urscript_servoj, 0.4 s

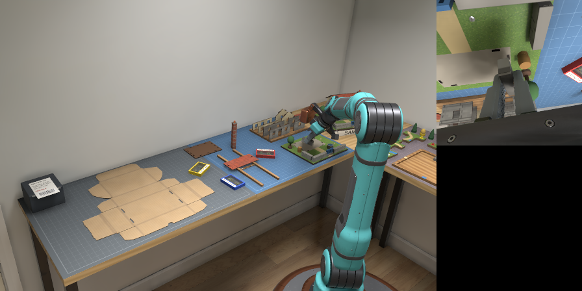R joints 42 -8 121 30 51 -66, 539 -307 68, 50 8 -86, -15 99 1, 13. Base. Camera -553 1078 942, 69 -55 -47, -61 -79 3
servoj([0.7258, -0.1325, 2.1050, 0.5304, 0.8889, -1.1594])
rq_move(225)
set_base([0.000, 0.000, 0.0000])

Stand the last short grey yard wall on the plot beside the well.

servoj([0.9229, -0.0074, 1.9858, 0.5401, 0.9160, -1.2240])
rq_move(239)
